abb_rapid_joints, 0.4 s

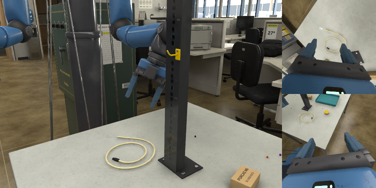R joints 15 -5 105 52 -83 96, 488 -142 229, 42 70 -58, 90 -41 16, 94. L joints 33 -6 103 25 -102 -38, 377 299 138, 13 -40 -91, 19 91 -38, 75. Torso joints 801. Base. Camera 1086 327 391, -95 -4 -32, -3 100 -2
T_ROB_R: MoveAbsJ [14.8,-4.9,104.8,52.4,-82.8,96.4], vmax, fine, tool0;
T_ROB_R: g_MoveTo 94.0;
T_ROB_L: MoveAbsJ [32.9,-5.9,102.6,24.8,-102.5,-38.4], vmax, fine, tool0;
T_ROB_L: g_MoveTo 75.0;
Set_torso [800.5];
Set_base [0.0,0.0,0.0];

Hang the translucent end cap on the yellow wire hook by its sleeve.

T_ROB_L: MoveAbsJ [31.7,-3.9,96.4,27.9,-104.0,-17.3], vmax, fine, tool0;
T_ROB_L: g_MoveTo 66.0;
Set_base [0.0,-0.1,0.0];
